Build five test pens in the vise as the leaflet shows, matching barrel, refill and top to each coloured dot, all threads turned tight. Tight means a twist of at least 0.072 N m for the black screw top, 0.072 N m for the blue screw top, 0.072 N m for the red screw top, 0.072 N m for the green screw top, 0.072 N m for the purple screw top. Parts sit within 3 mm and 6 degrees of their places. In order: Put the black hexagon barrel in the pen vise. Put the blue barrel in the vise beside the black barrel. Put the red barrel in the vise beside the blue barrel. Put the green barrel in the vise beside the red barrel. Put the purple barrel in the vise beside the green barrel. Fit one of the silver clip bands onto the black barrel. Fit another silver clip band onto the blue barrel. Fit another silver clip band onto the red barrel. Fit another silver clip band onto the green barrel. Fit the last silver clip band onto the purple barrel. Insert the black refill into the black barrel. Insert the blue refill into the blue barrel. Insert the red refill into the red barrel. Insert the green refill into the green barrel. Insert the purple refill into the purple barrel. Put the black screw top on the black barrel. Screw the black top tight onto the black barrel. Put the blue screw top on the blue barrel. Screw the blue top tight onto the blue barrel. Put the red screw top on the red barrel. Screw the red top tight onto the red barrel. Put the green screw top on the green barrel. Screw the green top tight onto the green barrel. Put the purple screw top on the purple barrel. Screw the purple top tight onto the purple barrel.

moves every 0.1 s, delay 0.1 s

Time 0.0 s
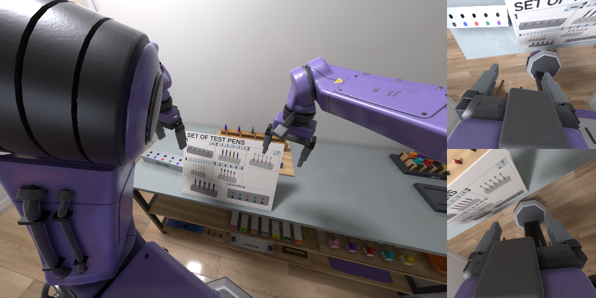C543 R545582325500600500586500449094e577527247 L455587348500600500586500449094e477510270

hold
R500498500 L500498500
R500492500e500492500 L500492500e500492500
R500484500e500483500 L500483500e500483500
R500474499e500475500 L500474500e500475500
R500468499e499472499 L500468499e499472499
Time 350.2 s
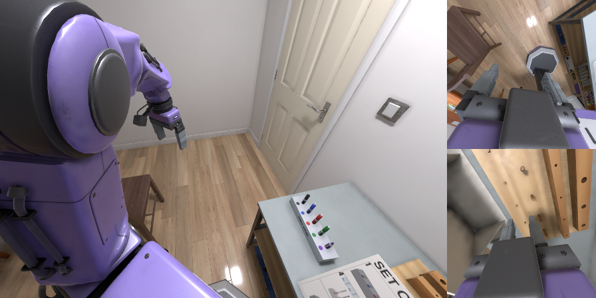C543 R658647205500600501600500497032e603575141 L455587348500600500586500449094e471507270

R506506430499503500500
R506506430
R506508431499503500500
R505517435500503500500
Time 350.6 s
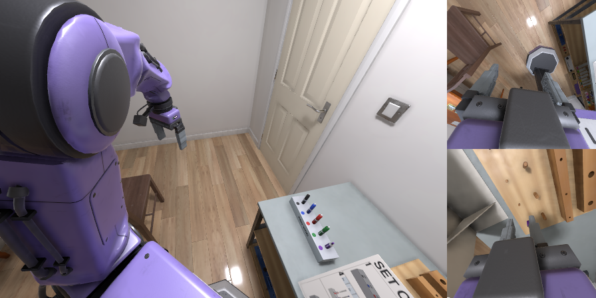C543 R660649181500600500600500494032e592575134 L455587348500600500586500449094e471507270

R504530443500504500500
R503545460500504500500
R502556477499504500500
R501553491499503499500
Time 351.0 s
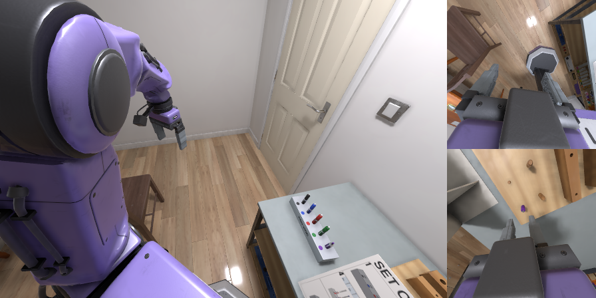C543 R662660164499600501599501490032e590578133 L455587348500600500586500449094e471507270

R501543498
R501525501500502499500
R500511501
hold
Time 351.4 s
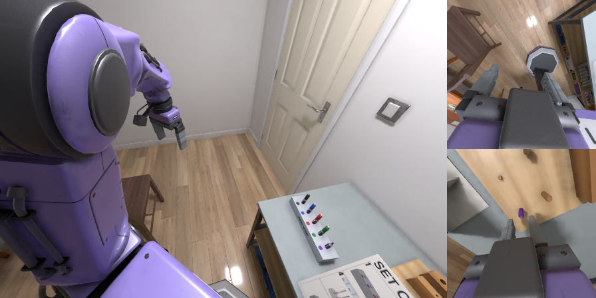C543 R662674162500600500599500487032e592580134 L455587348500600500586500449094e471507270

hold
hold
hold
hold
R500510501
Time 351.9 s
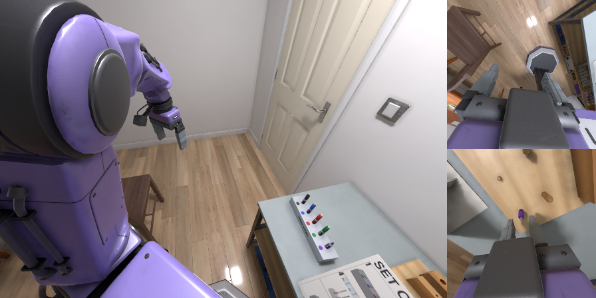C543 R662674162500600500599500487032e592580134 L455587348500600500586500449094e471507270

R500520501e506509504
R500528501
R500526500
R500518500
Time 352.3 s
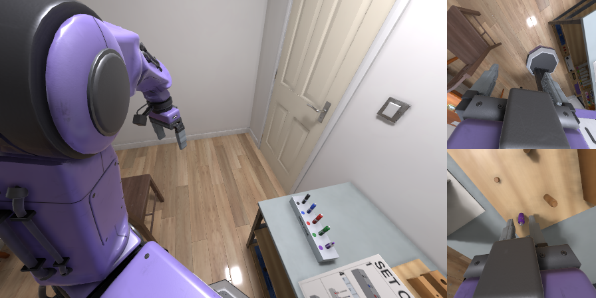C543 R662681162500600500599500487032e595583136 L455587348500600500586500449094e471507269

hold
hold
hold
hold
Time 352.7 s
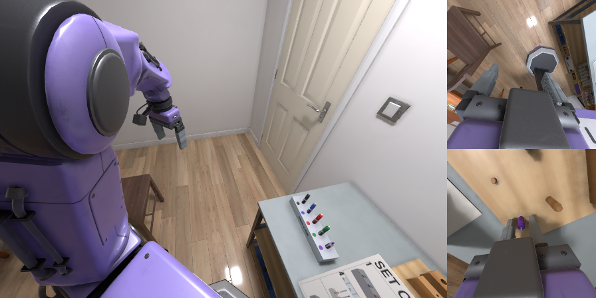C543 R662683162500600500599500487032e596583136 L455587348500600500586500449094e471507269

hold
Re497505499
Re492512497
Re489517496
R499500500e489523497
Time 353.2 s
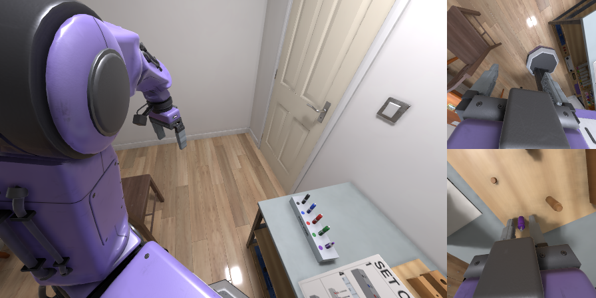C543 R662683162500600500599500487032e594587136 L455587348500600500586500449094e471507270

Re491519498
hold
hold
hold
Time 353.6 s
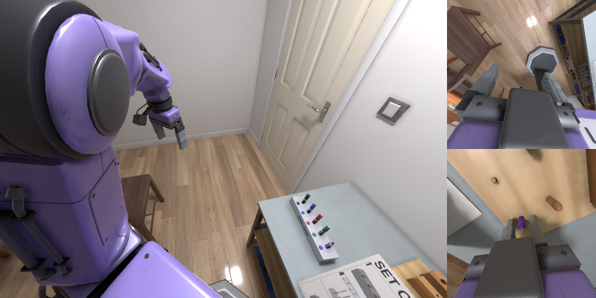C543 R662683162500600500599500487032e591591135 L455587348500600500586500449094e471507270

R500500500500500500468
hold
hold
hold
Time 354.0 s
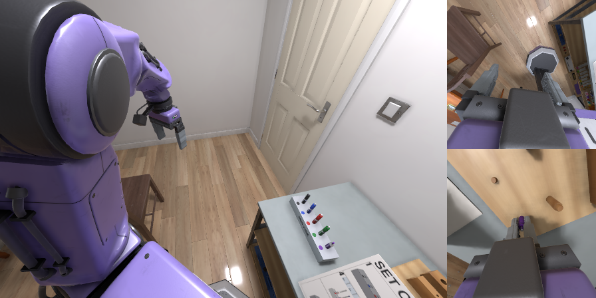C543 R662683162500600500599500487014e592591135 L455587348500600500586500449094e471507269

R500498501500499500500
R500487501500498500500
R500473500500494500500
R500455500500485500500e487488491
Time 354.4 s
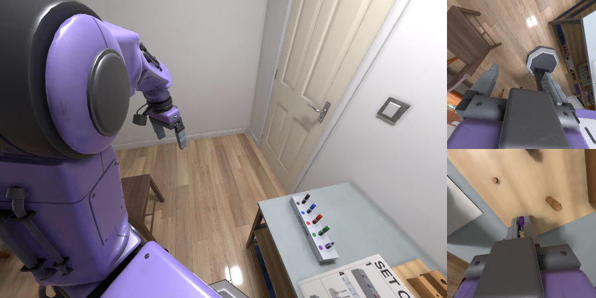C543 R662680163500600500599500489014e591590135 L455587348500600500586500449094e471507269

R499442500500474500500e484489490
R499434500500466500500e485489491
R500431499499462500500e489487493
R500430499499461501500e493486495
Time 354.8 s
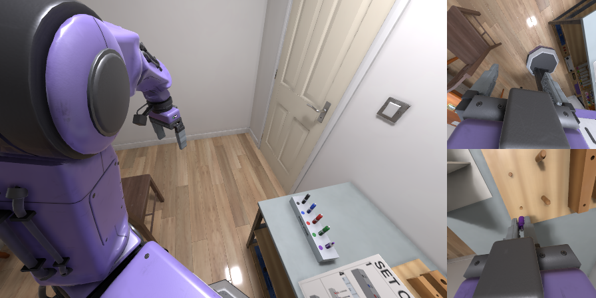C543 R662659162501600500598499522014e586586131 L455587348500600500586500449094e471507270

R500430500499461501500e494488496
R500430500500461501500
R500430500500461501500
R500430500500461501500
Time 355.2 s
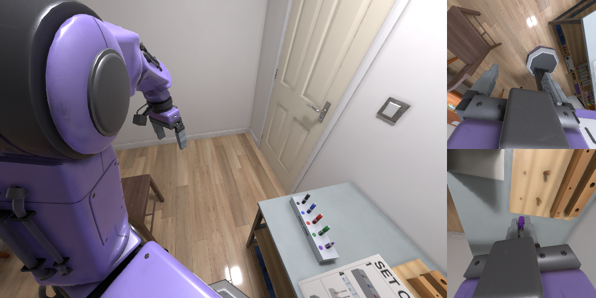C543 R662636162501600500578500562014e584582130 L455587348500600500586500449094e471507269

R499431502500461501500
R496434509500460500500
R492439519500458500500
R485454535500460500500
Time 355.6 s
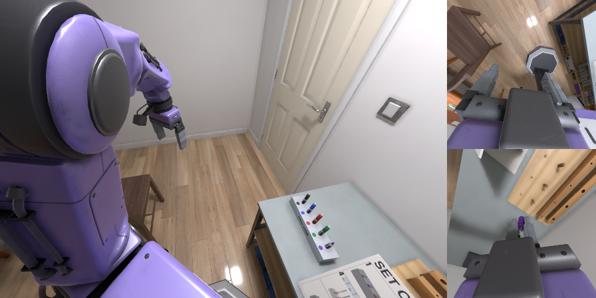C543 R661614165501600500543500590014e585576131 L455587348500600500586500449094e471507270

R479471549500464501500
R474487560500469501500
R472496564500473501500
R472500565500474501500e520504510
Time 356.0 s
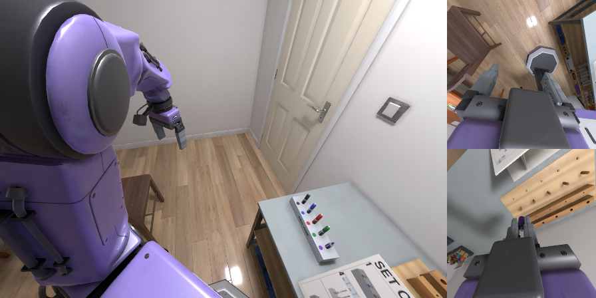C543 R653606182501600500506500600014e589573132 L455587348500600500586500449094e471507269

R472501565500475501500e524504513
R471501565501475501500e527504516
R471501565501475500500e529499520
R471501565501475500500
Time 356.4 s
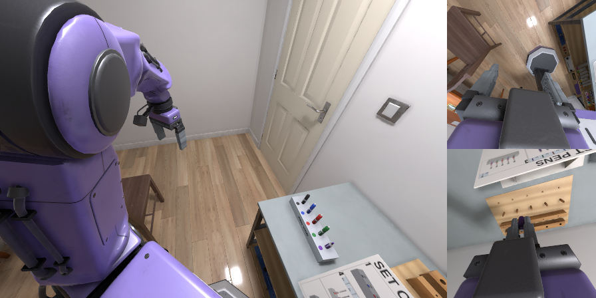C543 R644607203500600500477500597014e598575137 L455587348500600500586500449094e471507270

R472500564500475500500
R472500564500475501500
R472500564501475500500
R472501564501475500500
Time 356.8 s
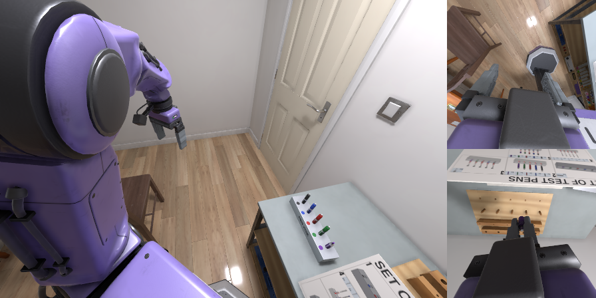C543 R635607225500600499450501587014e610574148 L455587348500600500586500449094e471507269

R471501565501475500500
R471500565500475500500
R471500565500475500500
R472500564501475500500
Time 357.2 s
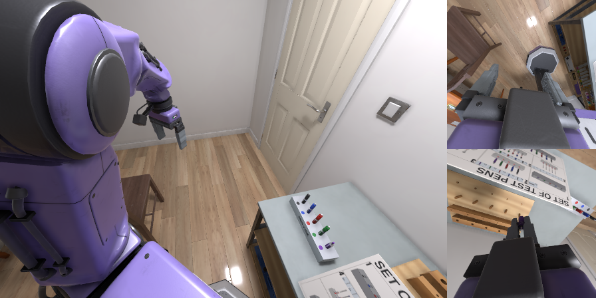C543 R625607246500600499427501569014e622574166 L455587348500600500586500449094e471507269

R472500564501475500500
R472500564501475501500
R472500564501475500500
R472501565501475500500e507505569
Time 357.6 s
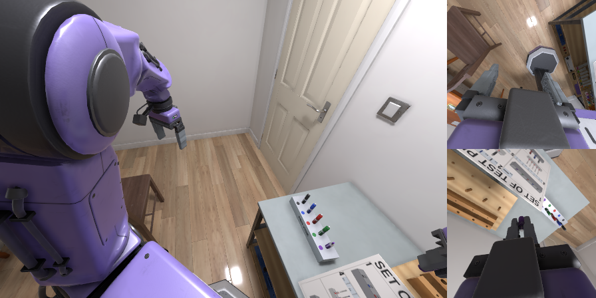C543 R616607267500600499411500545014e629574188 L455587348500600500586500449094e471507269

R473503564501476500500e501507569
R476516554501477500500e497515556
R482532541501478500500e495522541
R490550524501480500500e496532518
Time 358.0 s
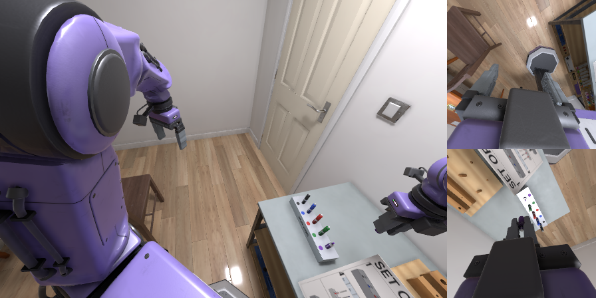C543 R607611286500600499402500519014e629578208 L455587348500600500586500449094e471507269

R496561511501483500500e496537505
R500568502501485500500e496539494
R501570500501486500500e495538492
R501570500501486500500e494535491
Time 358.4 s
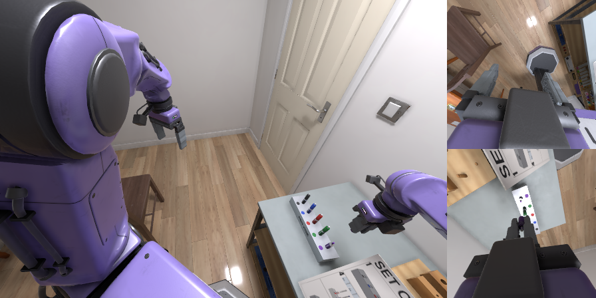C543 R606632289500600500400500500014e627590209 L455587348500600500586500449094e471507270

R501569500500486500500e493532493
R501559499500488500500e493527494
R501546499501491500500e494521495
R502528499501495499500
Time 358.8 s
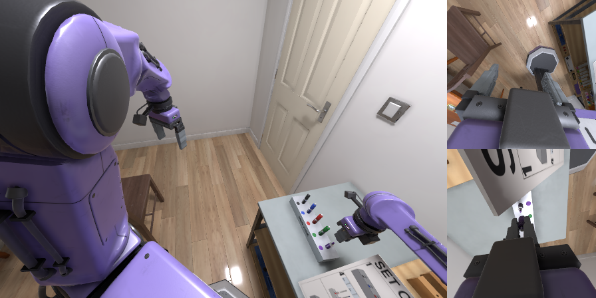C543 R606652289499600499401499485014e625600207 L455587348500600500586500449094e471507269

hold
hold
hold
hold
R500507500
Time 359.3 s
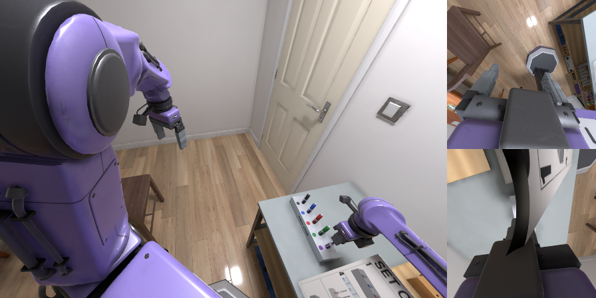C543 R606656289500600500401500483014e624601207 L455587348500600500586500449094e471507269

R500513500
R500518499
R500517500
hold
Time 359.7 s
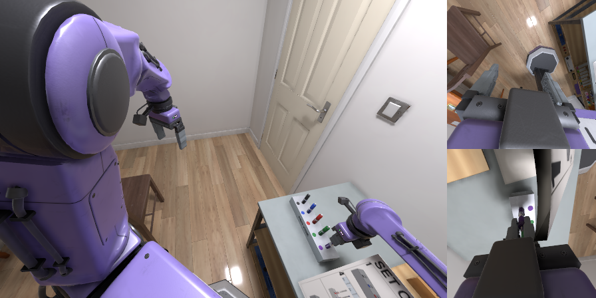C543 R606660289500600500401500483014e624603207 L455587348500600500586500449094e471507269

R500506500
hold
hold
hold
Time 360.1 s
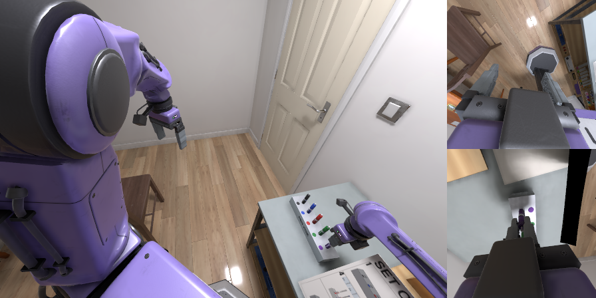C543 R607661289501600500401501484014e624603207 L455587348500600500586500449094e471507270

R500503500500520501500e499502500
R500503500500540501500
R500503500500557500500e500500500
R500503499500562500500
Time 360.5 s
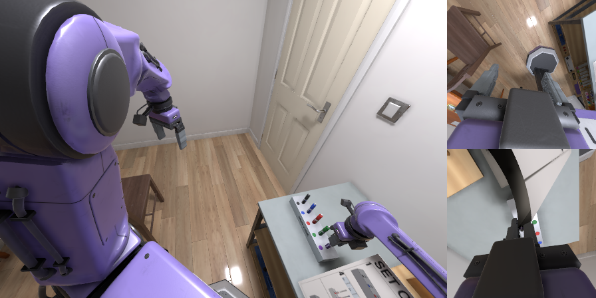C543 R607662289500600500402500518014e624603207 L455587348500600500586500449094e471507270

R500503499500563500500
R501503499500563500500e501497501
R501503499500563501500
R500503500500563501500
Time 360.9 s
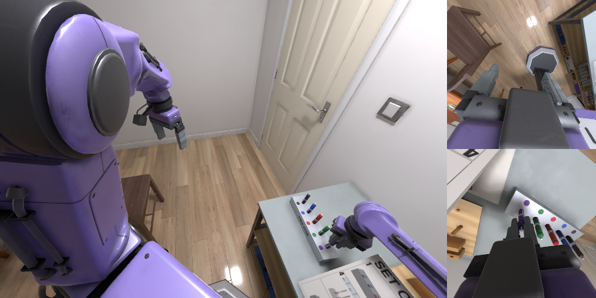C543 R607661289500600501438500578014e624601207 L455587348500600500586500449094e471507270

R500503500499563501500e501497501
R500503500499563500500
R500502499499563500500e500499501
R500502499500564500500
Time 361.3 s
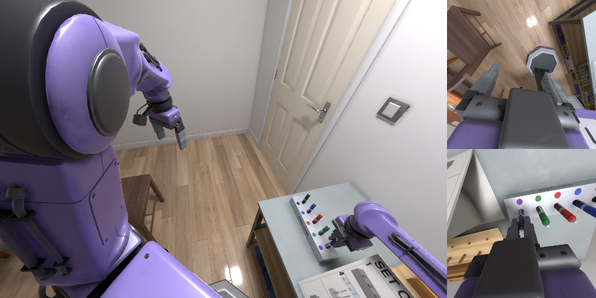C543 R607661289500600500505500600014e625600208 L455587348500600500586500449094e471507270

R501502499500564500500
R501502499500560501500e501497501
R501502499499543501500
hold
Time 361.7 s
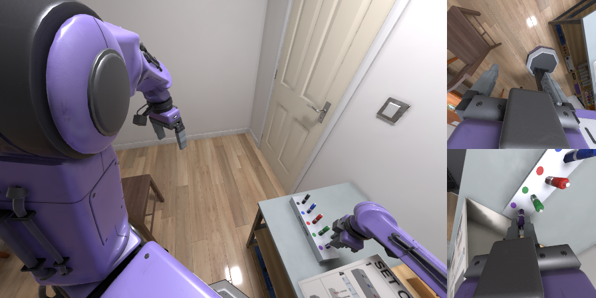C543 R607661289500600501566499575014e625599208 L455587348500600500586500449094e471507270

R500502499499508500500
hold
hold
hold
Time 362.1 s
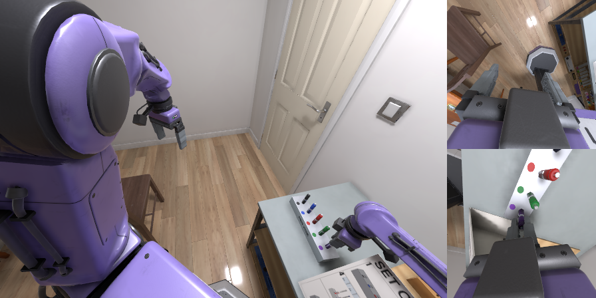C543 R607661289500600500571500570014e625598208 L455587348500600500586500449094e471507269

R500502499500500500510
hold
hold
hold
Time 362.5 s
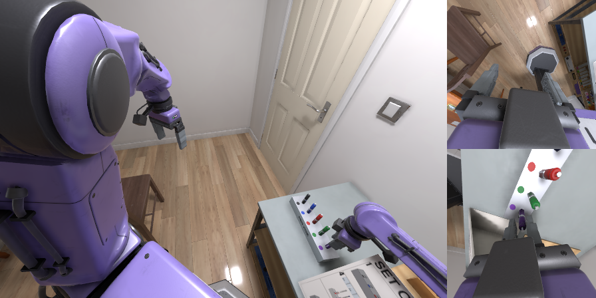C543 R606662289500600500571500570024e625599207 L455587348500600500586500449094e471507269

R500500500499489500500
R500500500499470500500
R500500500500452500500e499503500
R500500500500442500500
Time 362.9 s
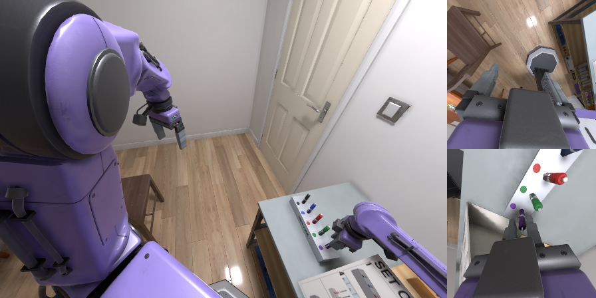C543 R607662289500600500551500586024e625599208 L455587348500600500586500449094e471507269

R500500500500438500500e498507498
R500500500500437500500
R500500500500437500500e498506499
R500500500500438500500
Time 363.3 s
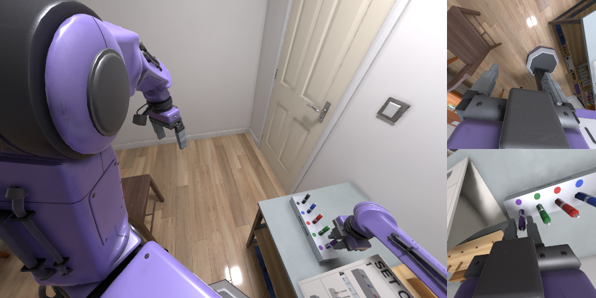C543 R606662289500600500481500598024e624600207 L455587348500600500586500449094e471507269

R500500500500438500500e498506499
R500500500500438500500
R500500500500437500500e498506498
R500499500500437500500
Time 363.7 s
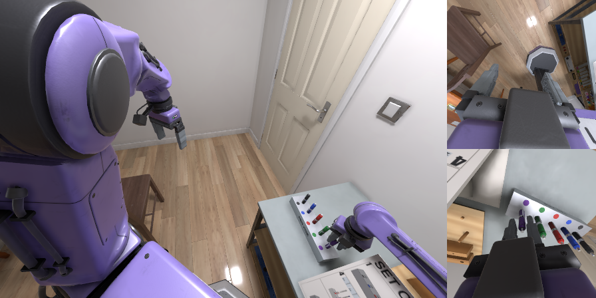C543 R607662289500600500421500562024e624602207 L455587348500600500586500449094e471507269

R499500500500437500500e498506499
R499500500500438500500
R500500500500449500500
R500500500500468500500
